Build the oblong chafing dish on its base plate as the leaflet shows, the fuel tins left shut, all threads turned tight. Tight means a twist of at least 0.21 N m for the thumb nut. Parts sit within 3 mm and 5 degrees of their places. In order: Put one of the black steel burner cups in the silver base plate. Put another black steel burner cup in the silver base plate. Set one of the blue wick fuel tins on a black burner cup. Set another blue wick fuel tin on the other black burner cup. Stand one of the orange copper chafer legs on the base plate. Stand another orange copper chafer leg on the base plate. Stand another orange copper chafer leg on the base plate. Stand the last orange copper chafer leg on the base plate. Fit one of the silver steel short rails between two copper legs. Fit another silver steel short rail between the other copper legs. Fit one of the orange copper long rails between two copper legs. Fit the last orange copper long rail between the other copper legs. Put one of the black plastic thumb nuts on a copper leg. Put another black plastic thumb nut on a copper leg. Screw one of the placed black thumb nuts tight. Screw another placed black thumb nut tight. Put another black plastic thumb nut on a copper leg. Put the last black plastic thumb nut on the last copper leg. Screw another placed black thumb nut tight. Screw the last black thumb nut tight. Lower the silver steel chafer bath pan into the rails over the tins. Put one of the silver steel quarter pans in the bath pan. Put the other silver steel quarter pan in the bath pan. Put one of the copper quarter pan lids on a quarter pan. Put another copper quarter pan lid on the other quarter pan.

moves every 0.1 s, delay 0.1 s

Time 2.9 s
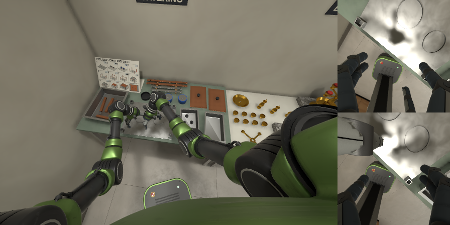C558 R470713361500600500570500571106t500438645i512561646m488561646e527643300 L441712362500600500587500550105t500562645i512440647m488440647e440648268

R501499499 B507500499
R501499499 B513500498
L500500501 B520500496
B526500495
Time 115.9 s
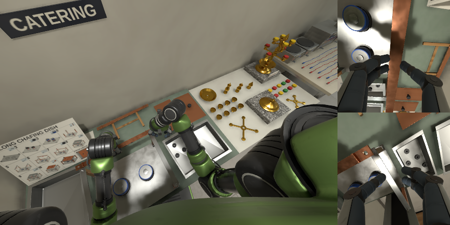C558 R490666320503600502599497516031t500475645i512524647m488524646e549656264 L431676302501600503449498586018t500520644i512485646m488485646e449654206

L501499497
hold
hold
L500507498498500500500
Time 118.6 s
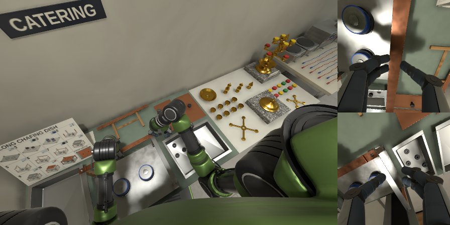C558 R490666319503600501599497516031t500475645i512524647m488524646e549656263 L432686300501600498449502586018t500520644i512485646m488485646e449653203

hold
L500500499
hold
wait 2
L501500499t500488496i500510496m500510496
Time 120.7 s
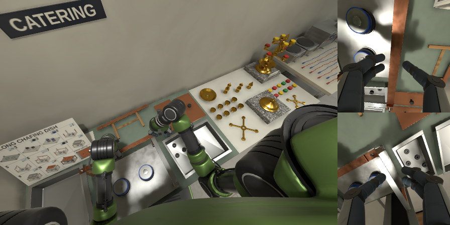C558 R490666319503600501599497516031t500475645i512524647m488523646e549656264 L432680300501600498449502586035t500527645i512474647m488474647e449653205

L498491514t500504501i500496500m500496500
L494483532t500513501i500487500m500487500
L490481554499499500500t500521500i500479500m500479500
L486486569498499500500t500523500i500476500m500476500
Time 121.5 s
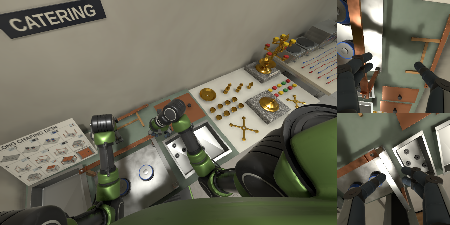C558 R490666319503600501599497516031t500475645i512524647m488524646e549656263 L424680333502600495448505585088t500553646i512448647m488448647e444656241

L486555567
L487559565503499501500
L487561564
L488560563504499501500
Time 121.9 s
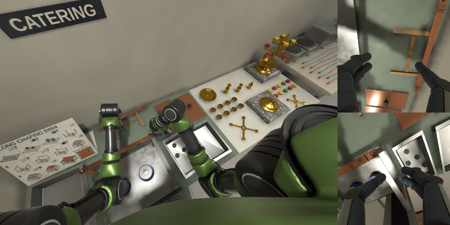C558 R490666319503600502599497516031t500475645i512524647m488524646e549656263 L419696353501600496447504585089t500553646i512447646m488447646e441652258

L489553558504499501500
L491543550
L494527533
L497514516
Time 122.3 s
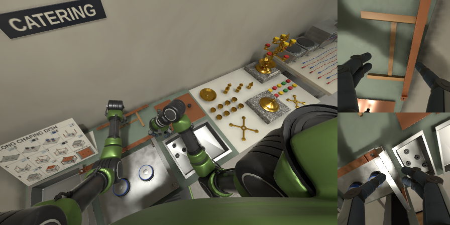C558 R490666319503600502599497516031t500475645i512524647m488524646e550656263 L415713371500600498446502584089t500553646i512447646m488447646e439645274

L499505504502500500500
hold
hold
hold
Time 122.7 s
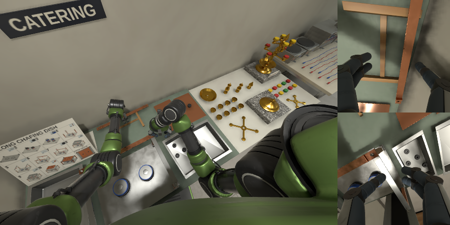C558 R490666319503600502599497516031t500475645i512524647m488524646e550656263 L415715374500600500446500584089t500553646i512447646m488447646e438644275

hold
L501500500
L500500500
L500500500
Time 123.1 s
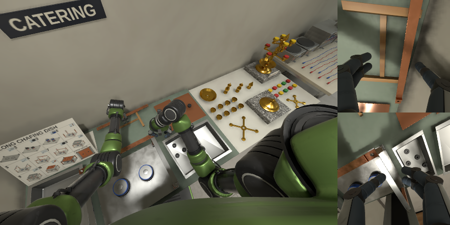C558 R490666319503600501599497516031t500475645i512524647m488524646e550656263 L415715374500600500446500584089t500553646i512447646m488447646e438644275

hold
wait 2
L501499498t500508499i500493500m500493500
L502498497500499500500
Lt500506500
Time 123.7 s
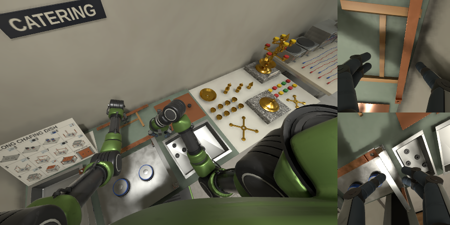C558 R490666319503600501599497516031t500475645i512524647m488524646e550656263 L415715374500600500446500584101t500560645i512442647m488442647e438644275

hold
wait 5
L500499498
hold
hold
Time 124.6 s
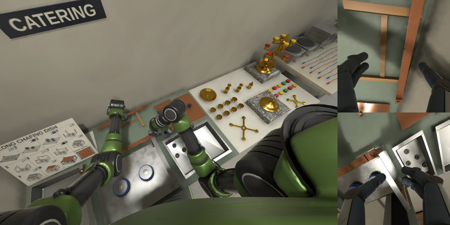C558 R490666319503600501599497516031t500475645i512524647m488524646e550656263 L415715374500600500446500584103t500561646i512441646m488441646e438644275

hold
L501513499
L501525499
L501530499
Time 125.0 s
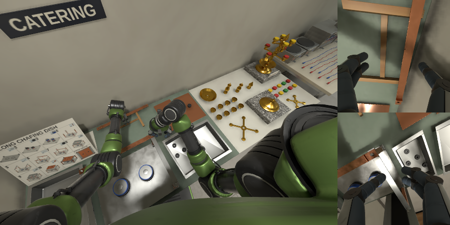C558 R490666319503600502599497516031t500475645i512524647m488524646e550656263 L415720373500600500446500584103t500561646i512441646m488441646e438644275

L501525499
L501517497
L502511495
L505506491
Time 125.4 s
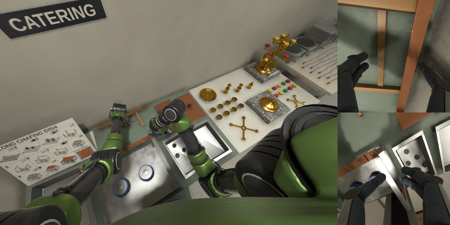C558 R490666319503600501599497516031t500475645i512524647m488524646e550656263 L415725373500600500446500584103t500561646i512441646m488441646e438643277

L507502487
L508500485
L508499485
L506499488t500498500
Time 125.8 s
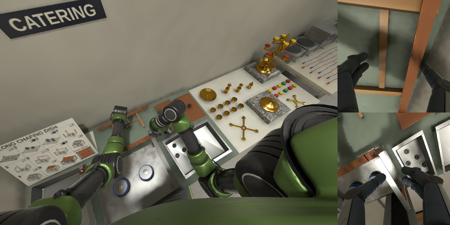C558 R490666319503600501599497516031t500475645i512524647m488524646e550656263 L417726369500600500446500584105t500562645i512441646m488441646e440646272

hold
hold
Lt500498500
hold
hold
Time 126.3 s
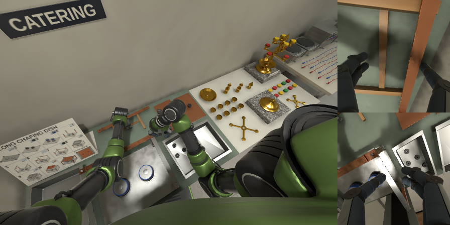C558 R490666319503600501599497516031t500475645i512524647m488524646e550656263 L418726368500600500446500584104t500562645i512441646m488441646e440647270

L499499500i500509500m500509500
L499499502t500499500i500512500m500512500
L498500503i500512500m500512500
L498500504i500512500m500512500
L498500503i500512500m500512500
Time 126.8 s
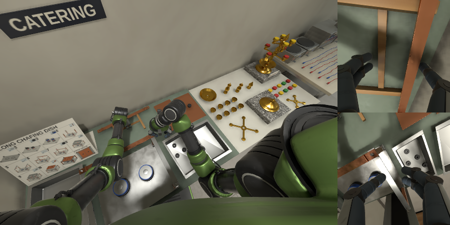C558 R490666319503600502599497516031t500475645i512524647m488524646e550656263 L418726369500600500446500584090t500561645i512454646m488454646e440646272

L498499503i500512500m500512500
L498499503i500512500m500512500
L498499503i500512500m500512500
L498499503i500512500m500512500
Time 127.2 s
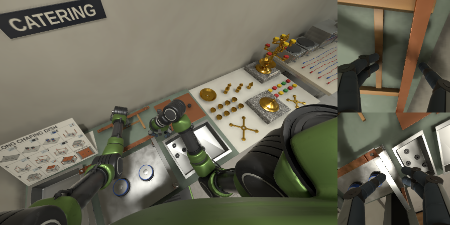C558 R490666319503600501599497516031t500475645i512524647m488524646e550656263 L417726370500600500446500584076t500561645i512468647m488468647e439645273

L497499504t500493501i500501500m500501500
L497499504t500482501i500506498m500506498
L498499503t500492500i500504500m500504500
L498499503t500489499
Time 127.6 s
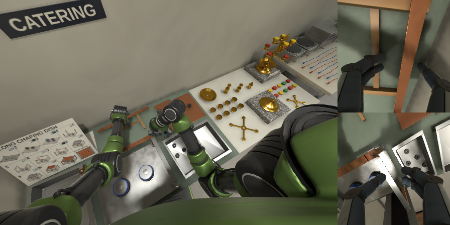C558 R490666319503600501599497516031t500475645i512524647m488524646e550656263 L416726371501600500446500584057t500549646i512475646m488475646e439644275

L498499503t500489500i500502501m500502501
L498499503t500488500
L498499503t500488500
L498499503t500498500i500502500m500502500
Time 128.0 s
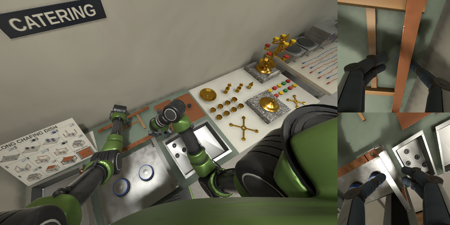C558 R490666319503600501599497516031t500475645i512524647m488524646e550656263 L415726373500600500446500584045t500538646i512477647m488477647e438643277

L498499503t500490498i500509497m500509497
L498499503t500481495i500516495m500516495
L498499503t500473491i500521492m500521492
L498499503t500479493i500516494m500516494
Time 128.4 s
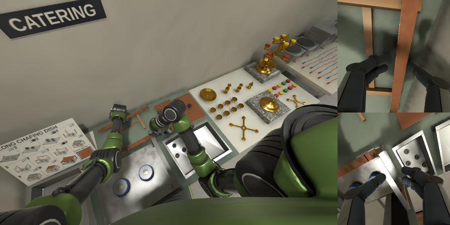C558 R490666319503600501599497516031t500475645i512524647m488524646e550656263 L414727374501600500446500584019t500525643i512488643m488488643e438642279

L498498503t500500503i500487504m500487504
L497498504t500501504i500485504m500485504
L497499504t500501504i500484504m500484504
Li500493501m500493501
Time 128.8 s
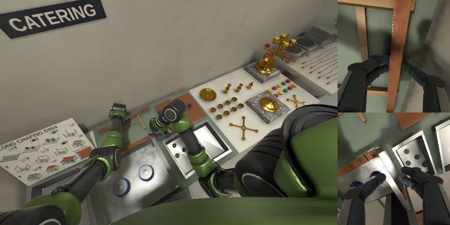C558 R490666319503600501599497516031t500475645i512524647m488524646e550656263 L413726375500600500446500584029t500524645i512478646m488478646e437640281

Lt500500501i500501500m500500499
Lt500500499m500503499
hold
hold
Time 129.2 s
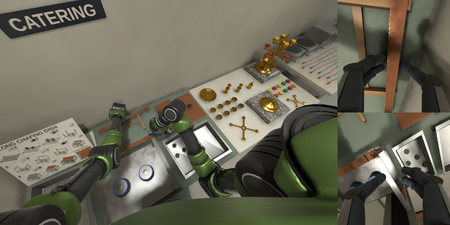C558 R490666319503600501599497516031t500475645i512524647m488523646e550656263 L413726376500600500446500584032t500525646i512476647m488476646e437640281

L500483499
L501468499
L502464497
L503470495
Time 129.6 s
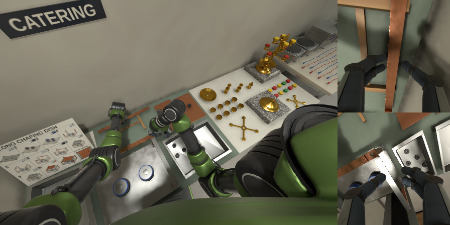C558 R490666319503600501599497516031t500475645i512524647m488524646e550656263 L413719376500600500446500584032t500525645i512476647m488476646e437642278

L503482495
hold
hold
hold
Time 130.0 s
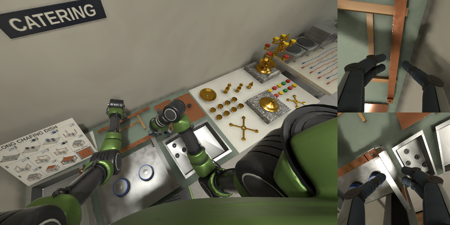C558 R490666319503600501599497516031t500475645i512524647m488524646e550656263 L414715375500600500446500584032t500525645i512476647m488476646e438643276

hold
hold
L500511499
L500522499
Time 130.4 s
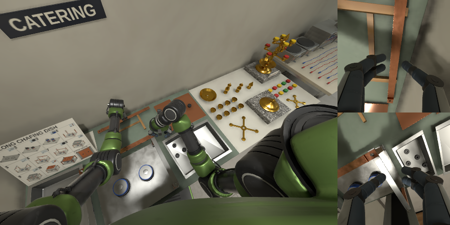C558 R490666319503600501599497516031t500475645i512524647m488524646e550656263 L414716375500600500446500584032t500525645i512476647m488476646e438643276

L499528499
L500525499
L500519499
L500514499
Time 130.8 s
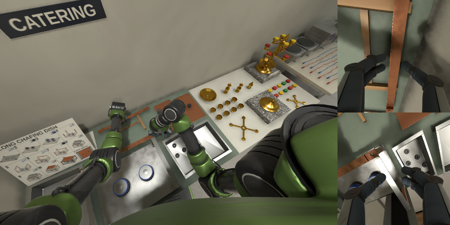C558 R490666319503600501599497516031t500475645i512524647m488524646e550656263 L414724375500600500446501584032t500525645i512476647m488476646e437641279

hold
hold
hold
hold
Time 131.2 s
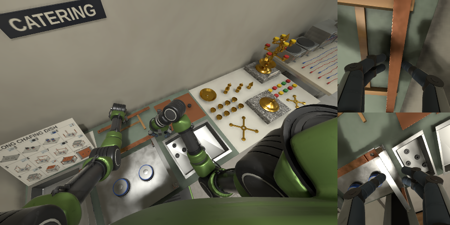C558 R490666319503600501599497516031t500475645i512524647m488524646e550656263 L414726375500600500446500584032t500525645i512476647m488476646e437641280

Lt500496500i500505499m500504500
Lt500490500i500506499m500510500
Lt500495500i500506500m500506500
Lt500501500i500505500m500505500
Li500504500m500499500
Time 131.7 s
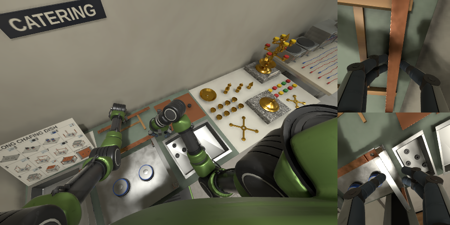C558 R490666319503600501599497516031t500475645i512524647m488524646e550656263 L414726375500600500446500584022t500521646i512482647m488482647e437641280

Lt500492498i500503499m500504499
Lt500481494i500510496m500512496
Lt500473488i500517492m500519492
L500497499t500474487i500520491m500520491
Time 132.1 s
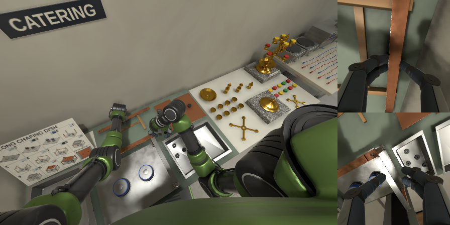C558 R490666319503600501599497516031t500475645i512524647m488524646e550656263 L414727375500600500446500584018t500518645i512483646m488483646e437641280

L501482499m500521491
L502465497t500475488
L506448490
L512439479
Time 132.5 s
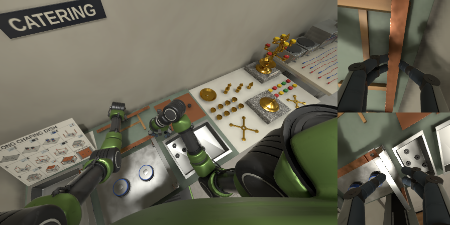C558 R490666319503600501599497516031t500475645i512524647m488524646e550656262 L414718374500600500446500584018t500518645i512483646m488483646e438643275

L518437464
L523438452500501500500
L524442442
L522445436
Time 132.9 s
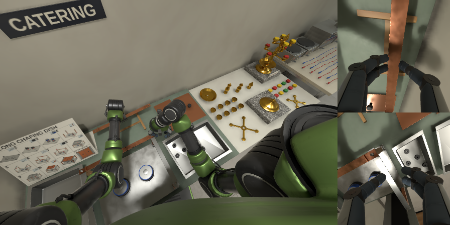C558 R490666319503600501599497516031t500475645i512524647m488524646e550656263 L421697359500600501446499584018t500518645i512483646m488483646e442651260

L518448432499501500500
L514451428499502500500
L510457425
L507463421
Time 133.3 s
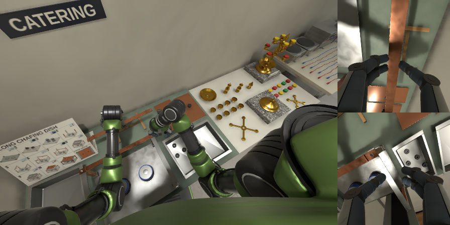C558 R490666319503600501599497516031t500475645i512524647m488524646e550656263 L426684339500600501447499585018t500518645i512483646m488483646e445656242

L506472418499501500500
L506479417
L506487421499501500500
L506492430
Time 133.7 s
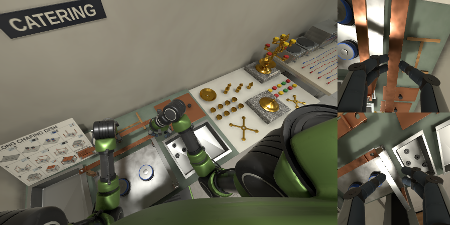C558 R490666319503600501599497516031t500475645i512524647m488524646e549656263 L429676311500600501448500586018t500518645i512483646m488483646e447656220

L504496451
hold
L501498490
hold
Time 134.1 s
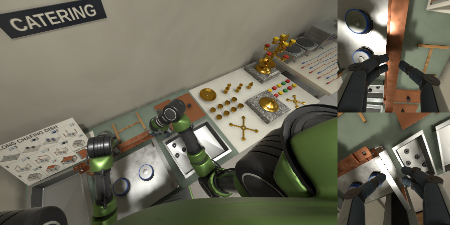C558 R490666319503600501599497516031t500475645i512524647m488524646e549656264 L430676302500600500448500586018t500518645i512483646m488483646e449654208

hold
L501498499
hold
hold
